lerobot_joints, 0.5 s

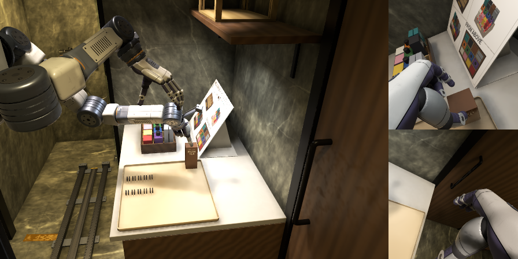R joints 92 4 -79 84 -126 93 -104, 587 91 447, 0 0 -100, 100 0 0, 96, tips 15 -12 123, 21 106 124, 4 106 125, -13 107 122, -28 104 102. L joints 35 14 -13 63 -22 -90 112, 650 405 145, 33 9 -94, 23 -97 -1, 33, tips 15 -14 124, 15 -80 126, 6 -44 74, -10 -40 66, -21 -39 59. Torso joints 907. Base. Camera 743 -685 772, -6 88 -47, 100 8 1
{"right_j1.pos": 91.5, "right_j2.pos": 4.2, "right_j3.pos": -79.1, "right_j4.pos": 84.4, "right_j5.pos": -126.0, "right_j6.pos": 93.1, "right_j7.pos": -104.3, "right_grip.pos": 100, "right_thumb_x.pos": 14.9, "right_thumb_y.pos": -12.0, "right_thumb_z.pos": 123.1, "right_index_x.pos": 21.1, "right_index_y.pos": 105.6, "right_index_z.pos": 124.2, "right_middle_x.pos": 3.9, "right_middle_y.pos": 106.3, "right_middle_z.pos": 125.3, "right_ring_x.pos": -12.5, "right_ring_y.pos": 106.7, "right_ring_z.pos": 121.6, "right_little_x.pos": -28.1, "right_little_y.pos": 104.4, "right_little_z.pos": 102.2, "left_j1.pos": 35.1, "left_j2.pos": 14.2, "left_j3.pos": -13.1, "left_j4.pos": 63.3, "left_j5.pos": -22.4, "left_j6.pos": -90.4, "left_j7.pos": 112.3, "left_grip.pos": 34, "left_thumb_x.pos": 15.1, "left_thumb_y.pos": -13.8, "left_thumb_z.pos": 124.3, "left_index_x.pos": 14.7, "left_index_y.pos": -79.8, "left_index_z.pos": 125.6, "left_middle_x.pos": 5.9, "left_middle_y.pos": -43.5, "left_middle_z.pos": 73.8, "left_ring_x.pos": -10.1, "left_ring_y.pos": -40.4, "left_ring_z.pos": 65.9, "left_little_x.pos": -21.1, "left_little_y.pos": -38.8, "left_little_z.pos": 59.3, "t1.pos": 906.6, "forward.pos": 0.0, "left.pos": 0.0, "turn_left.pos": 0.0}

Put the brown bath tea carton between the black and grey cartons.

{"right_j1.pos": 91.5, "right_j2.pos": 4.3, "right_j3.pos": -79.1, "right_j4.pos": 84.5, "right_j5.pos": -126.0, "right_j6.pos": 93.1, "right_j7.pos": -104.3, "right_grip.pos": 100, "right_thumb_x.pos": 14.9, "right_thumb_y.pos": -12.0, "right_thumb_z.pos": 123.1, "right_index_x.pos": 21.1, "right_index_y.pos": 105.6, "right_index_z.pos": 124.2, "right_middle_x.pos": 3.9, "right_middle_y.pos": 106.3, "right_middle_z.pos": 125.3, "right_ring_x.pos": -12.6, "right_ring_y.pos": 106.7, "right_ring_z.pos": 121.6, "right_little_x.pos": -28.2, "right_little_y.pos": 104.3, "right_little_z.pos": 102.2, "left_j1.pos": 35.6, "left_j2.pos": 13.4, "left_j3.pos": -13.1, "left_j4.pos": 59.0, "left_j5.pos": -22.6, "left_j6.pos": -86.9, "left_j7.pos": 114.0, "left_grip.pos": 34, "left_thumb_x.pos": 15.0, "left_thumb_y.pos": -13.5, "left_thumb_z.pos": 124.3, "left_index_x.pos": 14.6, "left_index_y.pos": -79.7, "left_index_z.pos": 125.6, "left_middle_x.pos": 5.9, "left_middle_y.pos": -43.5, "left_middle_z.pos": 73.6, "left_ring_x.pos": -10.2, "left_ring_y.pos": -40.5, "left_ring_z.pos": 65.4, "left_little_x.pos": -20.8, "left_little_y.pos": -38.9, "left_little_z.pos": 59.3, "t1.pos": 906.6, "forward.pos": 0.0, "left.pos": 0.0, "turn_left.pos": 0.0}
